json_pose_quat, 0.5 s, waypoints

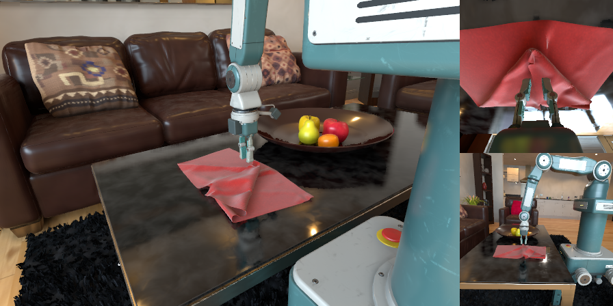R 495 -19 509, 0 0 -100, -100 -1 0, 18. Base. Camera -49 347 790, 80 -46 -38, -52 -85 -5
{"arm": {"position": [0.495, -0.019, 0.509], "rotation": [0.001, 0.710, -0.704, 0.002], "gripper": 0.018}, "base": [0.000, 0.000, 0.000]}

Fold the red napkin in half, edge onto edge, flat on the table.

{"arm": {"position": [0.460, 0.105, 0.491], "rotation": [0.000, 0.713, -0.702, 0.001]}}
